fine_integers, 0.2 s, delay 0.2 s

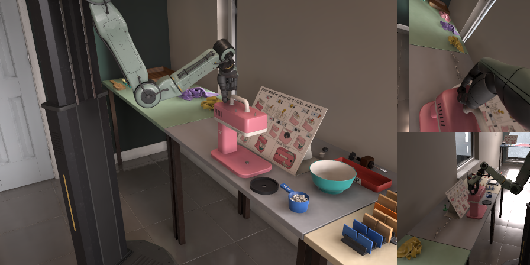R 343 427 1071, 0 0 -100, -27 96 0, 7, tips 17 37 148, 22 75 149, 8 51 82, -13 48 73. Base. Camera 1038 -950 1549, -48 79 -39, 86 51 -3
34319,42663,107117,4223,-31088,7,673,1693,3741,14785,2182,7503,14919,829,5145,8193,-1330,4840,7275,0,0,0

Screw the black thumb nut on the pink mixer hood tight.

34324,42650,107100,-5703,-30870,10,0,2245,4051,14758,2086,7347,14883,834,5265,7693,-1333,4992,6869,0,-1,-2
